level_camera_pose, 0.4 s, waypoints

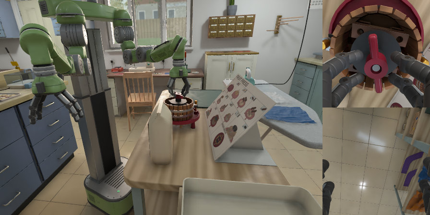R -372 246 562, 0 100 0, 100 0 5, 126, tips 18 -74 147, 18 74 147, -18 74 147, -18 -74 147. L 84 286 920, 0 100 -1, 98 0 22, 37, tips 18 27 146, 18 -26 147, -18 -26 146, -18 26 147. Base. Camera 462, -1 37 93, 100 3 0
R407562390500600500600500505126t500500500i500500500m500500500r500500500 L521572480500600499598500522037t500500500i500500500m500500500r500500500 B500500500

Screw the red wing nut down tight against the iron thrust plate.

L521560490501600499596500527075t500519500i500481500m500481500r500519500
